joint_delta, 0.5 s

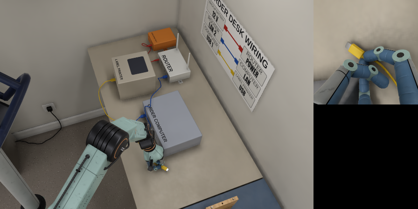R joints -40 53 94 -46 40 -49, 454 265 8, 24 -33 -91, -56 72 -41, 13, tips 0 28 100, 7 0 134, -8 1 134. Torso joints 303. Base. Camera 250 -217 1308, 19 52 -83, 94 -34 1

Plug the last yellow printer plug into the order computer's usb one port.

R499482507509507489487t500500500i489498493m511500494 B500500500
